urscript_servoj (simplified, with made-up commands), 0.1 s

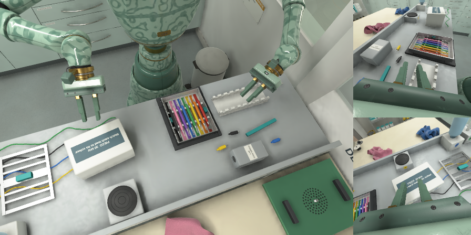R joints 61 74 -63 130 60 -83 -86, 496 -347 1078, 73 -12 -67, -16 -99 0, 30. L joints 60 58 -74 89 -62 44 -98, 530 209 982, 32 -80 -51, -95 -25 -21, 23. Torso joints 389. Base. Camera 872 -238 1760, -39 19 -90, 32 94 6
right: servoj([1.0637, 1.2995, -1.1031, 2.2634, 1.0395, -1.4569, -1.4992])
right: rq_move(186)
left: servoj([1.0421, 1.0140, -1.2859, 1.5542, -1.0748, 0.7716, -1.7164])
left: rq_move(201)
set_torso([0.389])
set_base([0.000, 0.000, 0.0000])

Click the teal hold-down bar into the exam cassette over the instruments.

right: servoj([1.0636, 1.2996, -1.1031, 2.2622, 1.0397, -1.4551, -1.5007])
left: servoj([1.1747, 0.9306, -1.3812, 1.3820, -1.1864, 0.9965, -1.7134])
set_base([0.000, 0.000, 0.0001])
